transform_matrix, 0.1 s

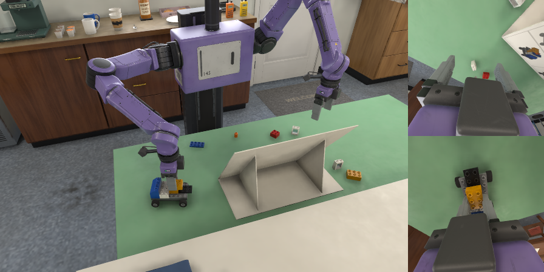R 515 -339 77, 0 0 -100, 93 -37 0, 31. L 448 321 162, 1 0 -100, 39 -92 0, 94. Base. Camera 1169 -444 787, -75 26 -62, 35 94 -3
right matrix: 0.369 0.929 0.002 0.515 0.929 -0.369 0.003 -0.339 0.003 0.000 -1.000 0.077; gripper: 0.031
left matrix: 0.921 0.390 0.006 0.448 0.390 -0.921 0.002 0.321 0.006 0.000 -1.000 0.162; gripper: 0.094
base: 0.000 0.000 0.000

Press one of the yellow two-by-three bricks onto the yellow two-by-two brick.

right matrix: 0.369 0.929 -0.003 0.514 0.929 -0.369 0.004 -0.341 0.002 -0.005 -1.000 0.073; gripper: 0.019
left matrix: 0.921 0.390 0.003 0.449 0.390 -0.921 0.003 0.320 0.004 -0.002 -1.000 0.162
base: 0.000 0.000 0.001
